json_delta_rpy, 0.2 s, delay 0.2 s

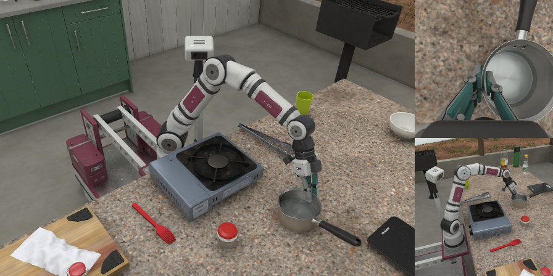R 966 161 815, 42 -6 -90, 8 -99 11, 6. Camera 1395 -636 1719, -61 49 -62, 62 79 2

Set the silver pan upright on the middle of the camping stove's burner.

{"arm": {"position": {"x": 0.1, "y": -0.9, "z": 18.5}, "grip": 0.00}}
